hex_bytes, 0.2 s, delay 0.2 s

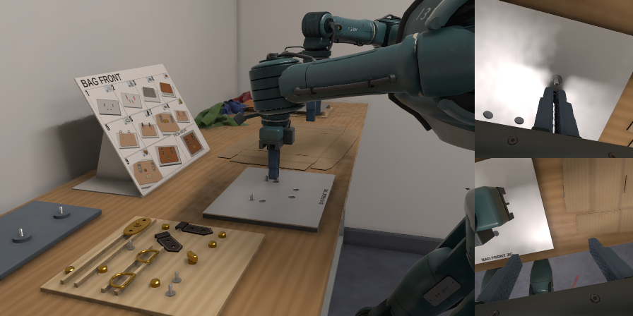R 189 205 1094, 0 100 0, 30 0 95, 92. L 85 337 1013, 0 100 0, 31 0 95, 4. Base. Camera 371, 0 28 96, 100 1 0

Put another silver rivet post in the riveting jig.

80080080080080080029E8077FC81D800800800FFF800800800
